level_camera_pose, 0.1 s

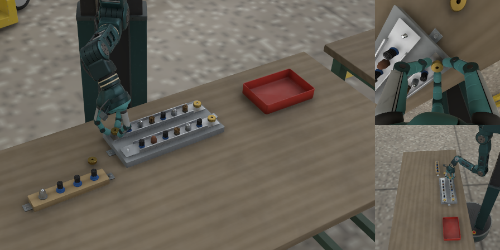R -171 1182 1442, 0 100 1, -74 -1 68, 27, tips 0 -22 152, 18 11 152, -19 11 153. Base. Camera 1229, 2 63 78, 100 -4 0
R457796610500600501426499568027t500500500i500500500m500500500 B500500500

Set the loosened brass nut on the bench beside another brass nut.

R457796610500600500457500590023t500503500i497499500m503498500
